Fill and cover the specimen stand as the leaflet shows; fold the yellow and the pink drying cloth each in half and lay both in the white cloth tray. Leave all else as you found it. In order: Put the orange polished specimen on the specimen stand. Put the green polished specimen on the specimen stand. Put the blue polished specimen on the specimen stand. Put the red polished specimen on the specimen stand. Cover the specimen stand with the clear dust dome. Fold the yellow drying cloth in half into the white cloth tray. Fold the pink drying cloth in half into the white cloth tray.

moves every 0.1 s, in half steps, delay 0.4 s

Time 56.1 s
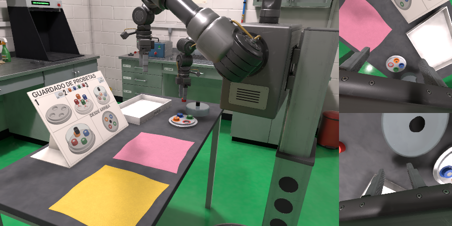C521 R525616613500600500532500405050e577518624 L474559535499600501478499598110e485474473

R513512599
R511510577e491520498
R507506549e494516499
R503502524e498512500
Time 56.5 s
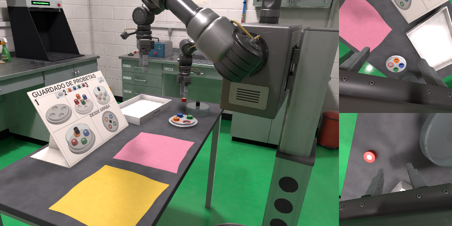C521 R528619636500600499532500405050e582520626 L474559535499600501478499598110e485475473

hold
hold
hold
hold
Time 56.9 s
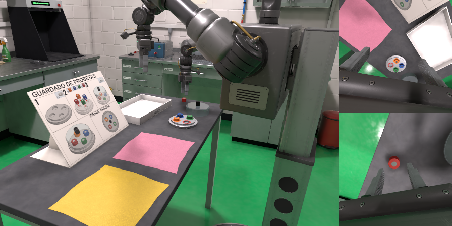C521 R530621650500600500532500405050e580524625 L474559535499600501478499598110e485475473

hold
R500522500
R500542500
R500554500
R498544500
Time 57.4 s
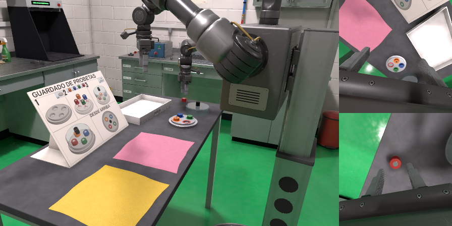C521 R530620650500600500532500405050e580525625 L474559535499600501478499598110e485475472

R500526500
hold
R502500500
R502500498500500500468
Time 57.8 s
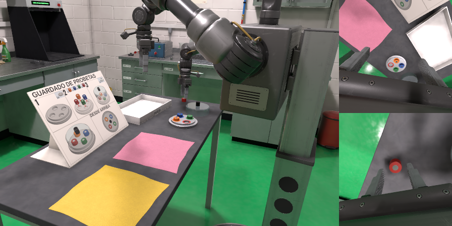C521 R530626650500600500532500405050e578529625 L474559535499600501478499598110e485475472

hold
hold
hold
R500498500
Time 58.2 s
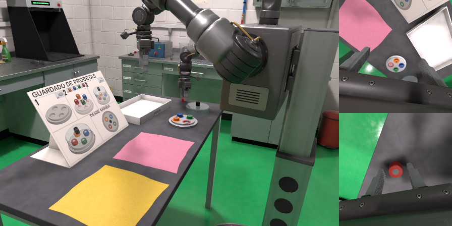C521 R530630650500600500532500405050e578531624 L474559535499600501478499598110e485475472

hold
hold
hold
R500472498
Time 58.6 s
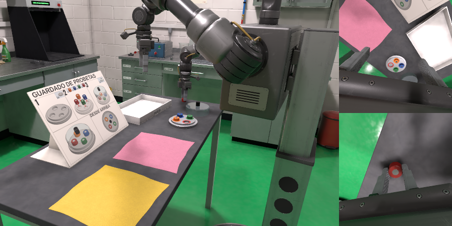C521 R530631650500600500532500405029e578531624 L474559535499600501478499598110e485475472

R499444492
R498422468
R500422435
R499440407
R497462387
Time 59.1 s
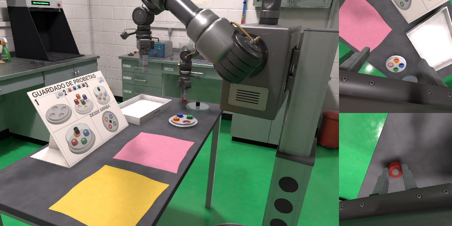C521 R530629650500600500532500405029e578530624 L474559535499600501478499598110e485475472

R497480378
R495484377e493486497
R497486374e478486492
R497488374
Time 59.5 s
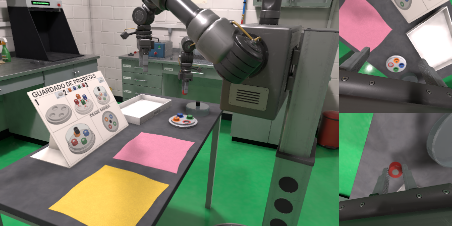C521 R530614637500600501532501405029e584521626 L475559535499600501478499598110e485475473

R496494372
R497498374
R497502374
R497504374
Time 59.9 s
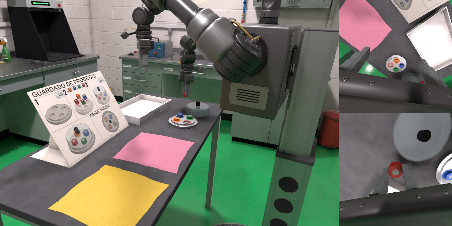C521 R529611616500600501532501405029e584518626 L474559535499600501478499598110e485475473

R495506375e416490455
R495508375e408480444
R497508376e407486438
R498508382e412504435
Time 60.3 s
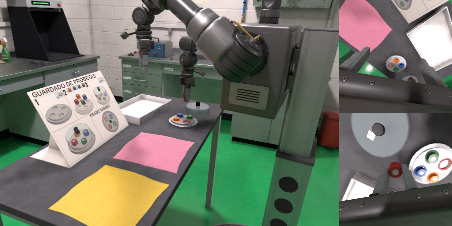C521 R528611588500600500532500405029e575518623 L474559535499600501478499598110e485475473

R498506403e428508442
R498506427
R499502462
hold
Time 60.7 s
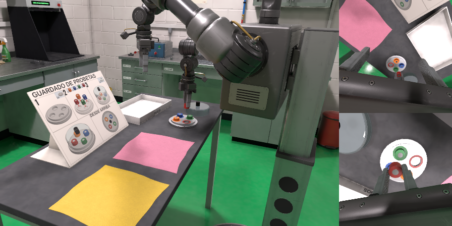C521 R528612564500600500532500405029e557516612 L474558535499600501478499598110e485475473

hold
hold
hold
R500522498
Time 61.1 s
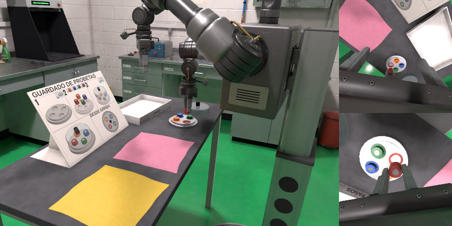C521 R527613552500600500532500405029e546517603 L474559535499600501478499598110e485475473

R498544498
R500556500
R498550502
R500538500
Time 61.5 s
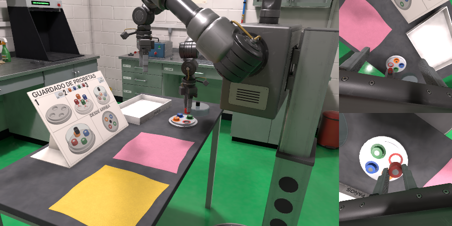C521 R527613552500600500532500405029e546517603 L474559535499600501478499598110e485475473

R500524500
R500516500
R500514500
R500512500
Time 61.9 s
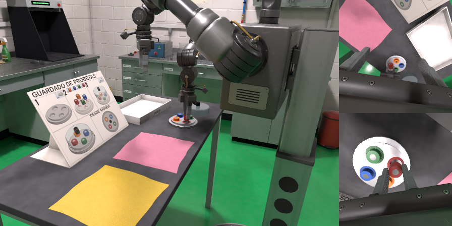C521 R527622552500600500532500405029e545525603 L474559535499600501478499598110e485475473

hold
hold
R500500500500500500515
hold
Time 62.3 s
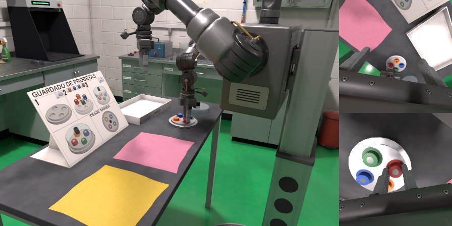C521 R527627552500600500532500405029e545529603 L474559535499600501478499598110e485475473

hold
hold
hold
hold
R500496500
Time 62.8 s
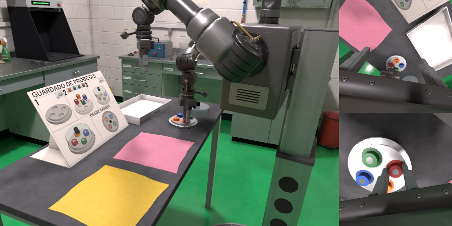C521 R527627552500600500532500405038e545530602 L474559535499600501478499598110e485475473

R500476500
R503454506
R511436524
R521436549500500500503e548438540
R531450576
R538472593
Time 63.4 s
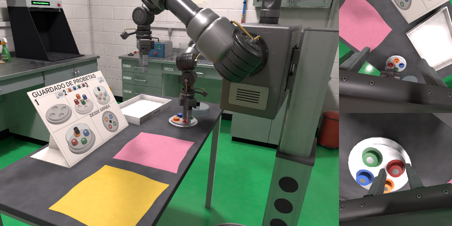C521 R527626552500600500532500405044e545529603 L474559535499600501478499598110e485475473

R539490600
R540496602
R542498602
R541496598e597494541
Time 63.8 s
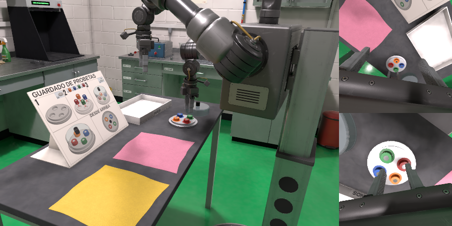C521 R530614560500600500532500405044e554518610 L474559535499600501478499598110e485475473

R539496596
R536496591
R531498576
R523498555
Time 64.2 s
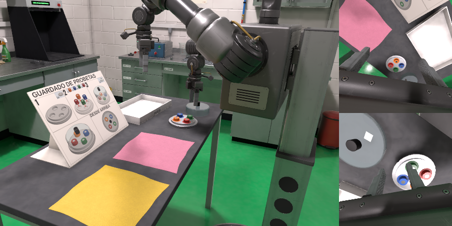C521 R538613580500600500532500405047e574517622 L474559535499600501478499598110e485475473

R512500530
R504500511
hold
hold
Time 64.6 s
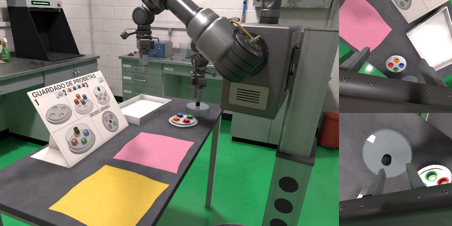C521 R545612598500600499532500405047e591517628 L475559535499600501478499598110e485475473

hold
R500520500
R498540500
R498548500
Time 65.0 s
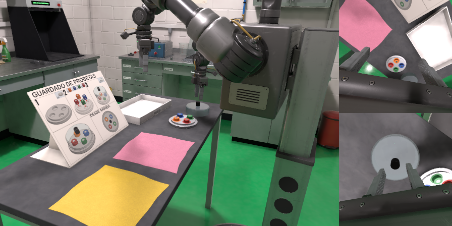C521 R547612602500600500532500405047e595517629 L474559535499600501478499598110e485475473

R498540500
R500524500
hold
hold
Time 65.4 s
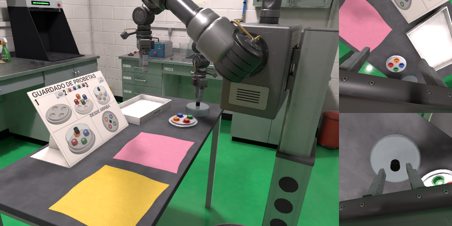C521 R547616602500600500532500405047e594519629 L475559535499600501478499598110e485475473

R500500498502500500465
hold
R500500500500500500500
hold
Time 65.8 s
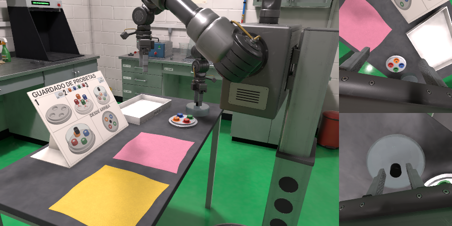C521 R547621602500600500532500405047e593523629 L474559535499600501478499598110e485475473

hold
hold
hold
hold
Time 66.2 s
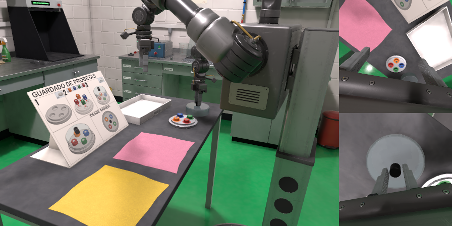C521 R547621602500600501532500405024e592523629 L474559535499600501478499598110e485475473

R498474498
R495448493e504462499
R482428471e482450491
R471430444e454452484
R454446419e421462472
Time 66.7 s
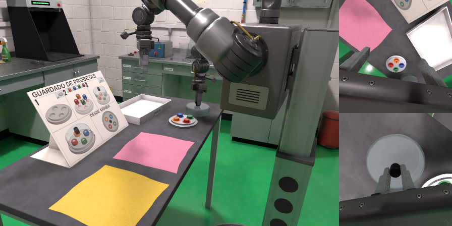C521 R547621602500600500532500405023e593523629 L474559535499600501478499598110e485475473

R446468406e404474465
R442486399e394486457
R442488397e393488449
R445492401e398490444
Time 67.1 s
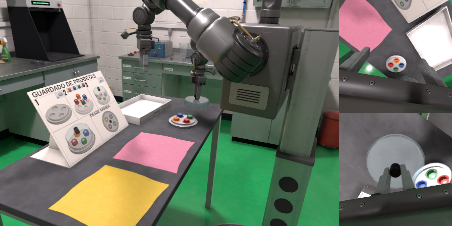C521 R543608595500600500531501405023e590515627 L475558535499600501478499598110e485475473

R448490406
R456492421
R466494441
R482496469
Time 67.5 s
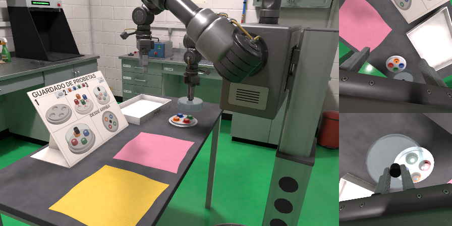C521 R532605576500600501532500405023e569511619 L474559535499600501478499598110e485475473

R494498489
hold
hold
hold
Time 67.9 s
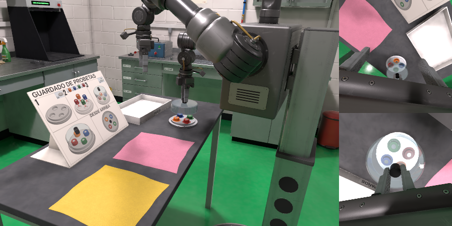C521 R523604561500600501532500405023e554510609 L474559535499600501478499598110e485475473

R502522498
R502544498
R502556498
R500548500
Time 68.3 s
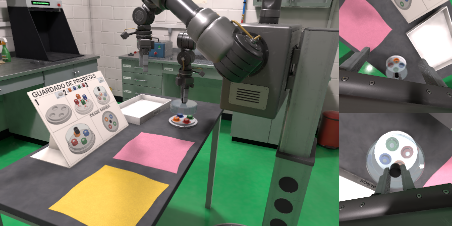C521 R523604561500600500532500405023e553510608 L475559535499600501478499598110e485475473

R500536500
R502526500
R502520500
R500518500
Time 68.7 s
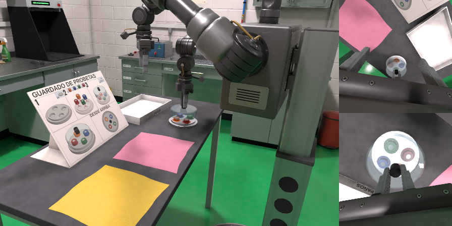C521 R523611561500600500532500405023e551515607 L474559535499600501478499598110e485475473

hold
hold
R500504500500500500517
hold
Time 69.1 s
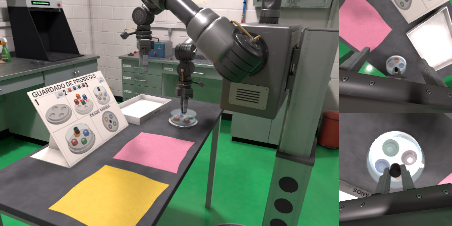C521 R523617561500600500532500405023e550521607 L474559535499600501478499598110e485475473

hold
hold
R502496498
R502474498
R500446500e506452499
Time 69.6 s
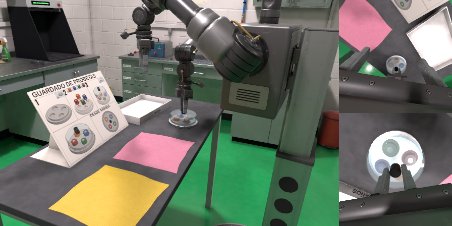C521 R523618561500600500532500405034e550522607 L474559535499600501478499598110e485475473

R500418500e512428500
R500410500
R500450500
R500500500
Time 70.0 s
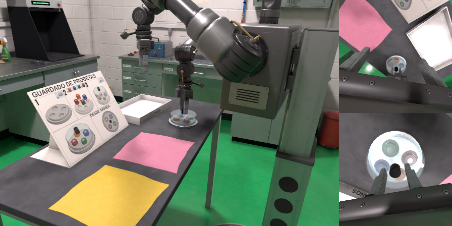C521 R524617560500600500532500405040e550521607 L474559535499600501478499598110e485475473

R500522500
hold
hold
hold
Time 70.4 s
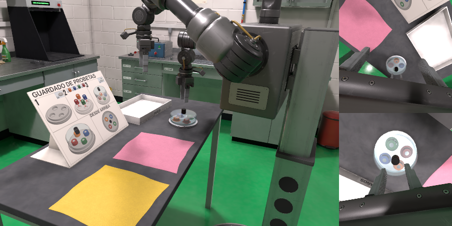C521 R523602561500600500532501405040e553509607 L475558535499600501478499598110e485475473

hold
hold
B500500503
B501500510
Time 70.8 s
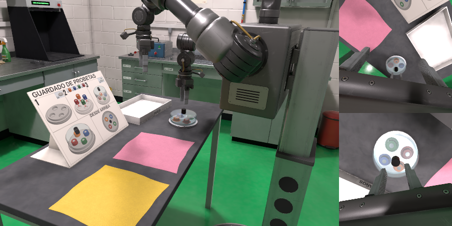C521 R523605561500600500532500405040e552511607 L474559535499600501478499598110e485475473

B503500522
B505500535
R497500496500498500500 L495500497 B507500547
B508500557
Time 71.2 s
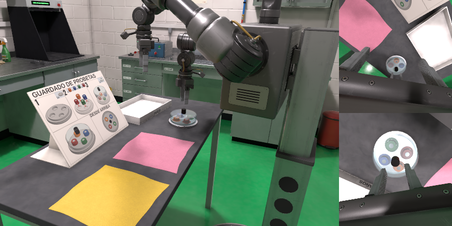C521 R523605561500600500532500405040e552511607 L474559535499600501478499598110e485475472

R497500496 L497500496 B509501565
B510501571
L501500496 B511501576
B511501580
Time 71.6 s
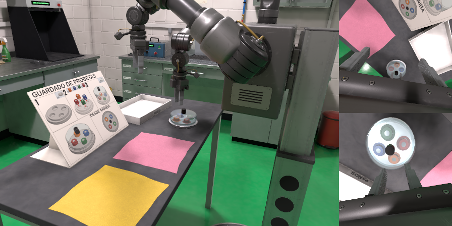C521 R514605555500600500541500409040e538511604 L468558525499600500469499595110e483475463

B511501581
B511501582
B511501578
L502498500 B510501573
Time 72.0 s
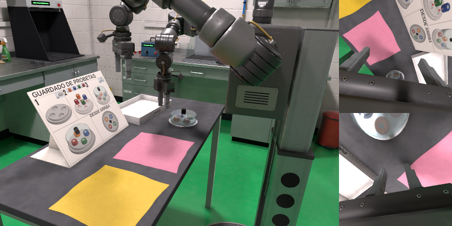C521 R495605538500600500559500419040e509511591 L456559499499600500451499587110e483474442

B510501569
B509501560
B507500550
L500500502 B505500539
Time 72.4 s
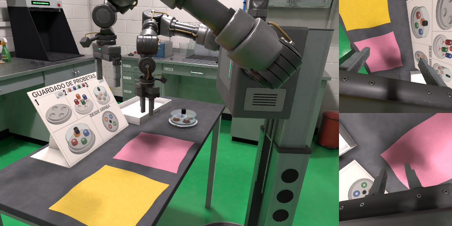C521 R478605515500600500576500434040e479511570 L448559468499600500432499573110e489475419

B504500529
L501498506 B503500517
R501500504
L499500504
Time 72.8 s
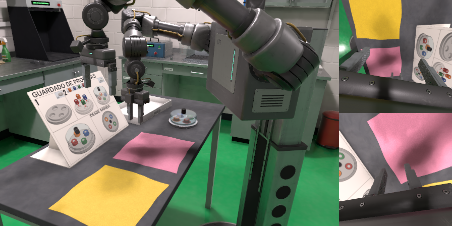C521 R469605495500600500586500449040e460511549 L448559443499600500420499560110e496474403

hold
hold
hold
hold
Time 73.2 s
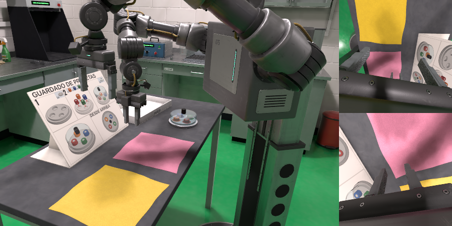C521 R466605488500600500589500454040e455511542 L449559436499600500417499556110e499475398

hold
hold
R502500489500530500503 L501518484500498500460
R504502477500560500500 L501540463500496500460
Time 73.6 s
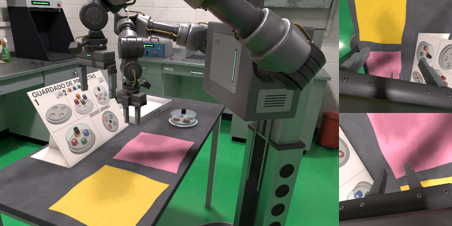C521 R467605489500600500589500454040e455511543 L449559437499600500417499556110e499475399

R505504462500582500500 L499566441500496500460
R506506454500590500500e499488451 L498578427500496500460
R506506448500598500500e501482441 L499588421500494500464
R508506446500604500500 L499588421500494500500
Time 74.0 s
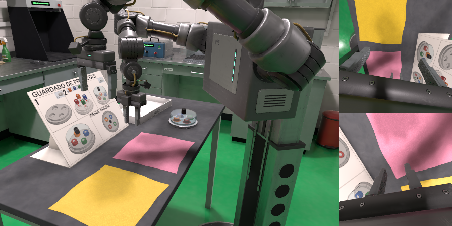C521 R467605489500600500586500448040e455511542 L449559436499600500417499555107e499475398

R509506441500608500500 L502588422500494500500
R509508439500610500500 L500588423500494500500
R508506437500612500500e504514436 L499588421500494500500
R508508437500614500500e508496435 L499588421500494500500
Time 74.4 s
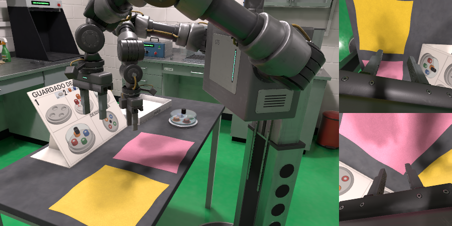C521 R468606482500600500550500413043e455510533 L448572425499600500415499553056e496483387

R508506437500614500500e509498439 L500584423500494500500
R509506439500612500500e510510443 L501580429
R511506439500612500500e513510439 L499566441500496502500
R507508440500608500500e515504440 L500550455
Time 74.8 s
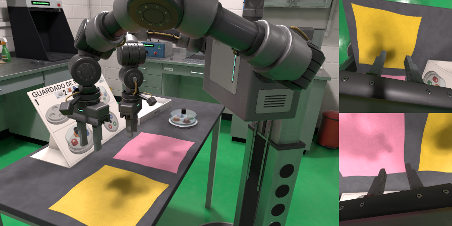C521 R469608469500600500470500405043e455514522 L448592408500600500413500549042e494494375

R507506442500602500500e514508446 L499526476
R508506444500600500500
R509504451500590500500e516506454
R507506460500580502500e515500461
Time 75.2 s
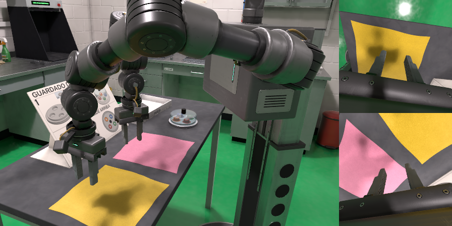C521 R471609456500600500412501453043e457514509 L448608394500600500411500546042e494504367

R504504467500556502500e511500471
R503502473498532500500e510506476
R501500484498512500500 L500500500
R501500496500504500500
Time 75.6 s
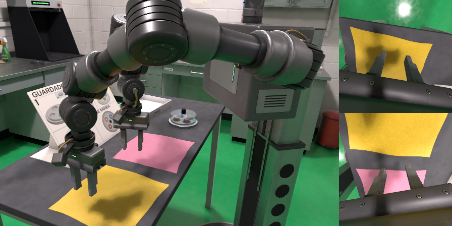C521 R473610445501600500402501519043e460516499 L448611390499600500411499546042e495507365

hold
hold
hold
R500526500 L501526496
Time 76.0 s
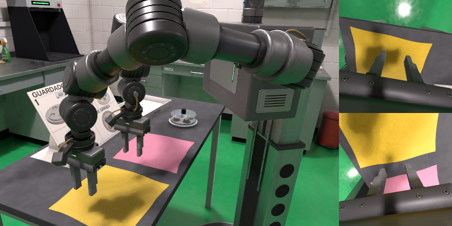C521 R473611440500600500410500544043e462516494 L448611390499600500411499546042e495506365

R500554500498498500500 L505552493500498498500
R500576502500496500500 L507576493500496498500e491564496
R500578500 L505578493e494570491
R500572502500498500500 L505574495500496500500
R502560500498498500500 L502560498
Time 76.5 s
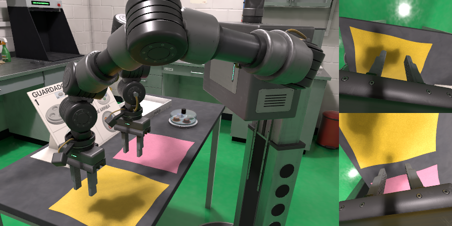C521 R473612440500600500411500545043e462517494 L448612390499600500411499546042e494507365

R500544502 L500544500
R500530502 L500528502
R500514502 L500514500
R502506500500500500497
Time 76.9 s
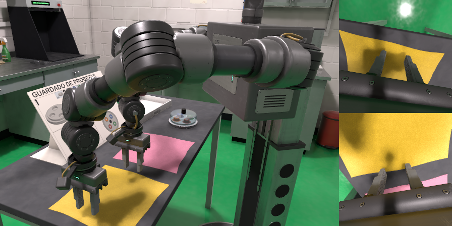C521 R473625440501600500410500543043e462528492 L449625389500600500410500544042e493520364

hold
hold
hold
hold
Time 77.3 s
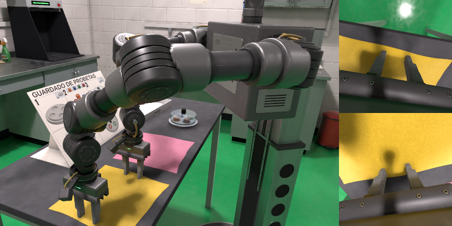C521 R473633440500600499409500542043e463533492 L449633389500600500410500543042e492525365

hold
R500506502500500500490 L500506498500500500490
R501506504500500500490 L500506498500500500490
R501506504500500500490 L500506498500500500490
R501506504502500500490 L500506498500500500490
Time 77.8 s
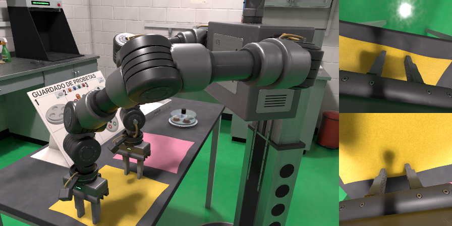C521 R474633440500600500409500542041e463533492 L449633389500600500410500543042e492525365

R500506502502500500490 L500506498500500500490
R500506502502500500490 L500506498500500500490
R498506502500500500493 L500506498500500500490
R498506502500500500493 L498506498500500500490
